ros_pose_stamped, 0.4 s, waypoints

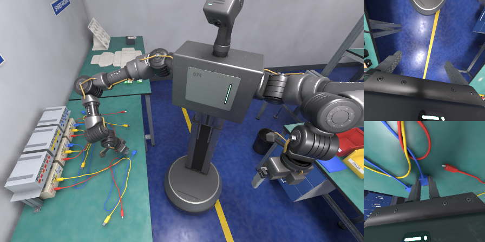R 300 -414 17, -32 6 -95, -20 -98 0, 19. L 402 292 382, 0 0 -100, -48 88 0, 110. Camera 735 75 883, -67 -21 -71, -35 93 5
right_pose: {position: {x: 0.3005, y: -0.4143, z: 0.0170}, orientation: {x: -0.982, y: 0.098, z: 0.163, w: 0.015}}
right_gripper: {position: 0.0187}
left_pose: {position: {x: 0.4019, y: 0.2922, z: 0.3819}, orientation: {x: -0.248, y: 0.969, z: 0.000, w: 0.001}}
left_gripper: {position: 0.1100}

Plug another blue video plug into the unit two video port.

right_pose: {position: {x: 0.3003, y: -0.4140, z: 0.0552}, orientation: {x: -0.982, y: 0.098, z: 0.163, w: 0.015}}
right_gripper: {position: 0.0000}
left_pose: {position: {x: 0.4018, y: 0.2923, z: 0.3819}, orientation: {x: -0.248, y: 0.969, z: 0.000, w: 0.001}}
